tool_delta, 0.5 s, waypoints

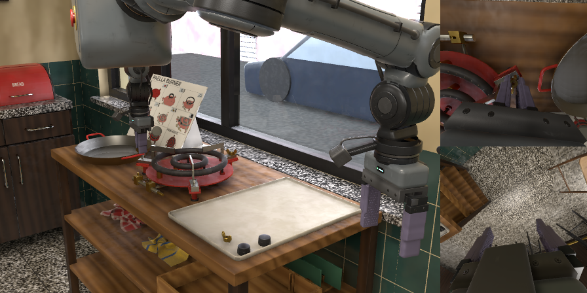R 260 367 717, 0 100 0, 30 0 -95, 94. L -281 541 1711, 0 100 0, -47 0 88, 16. Base. Camera 1484, 0 30 95, 100 1 0

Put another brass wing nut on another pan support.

R500500500 L497500504500500500484 B500500500
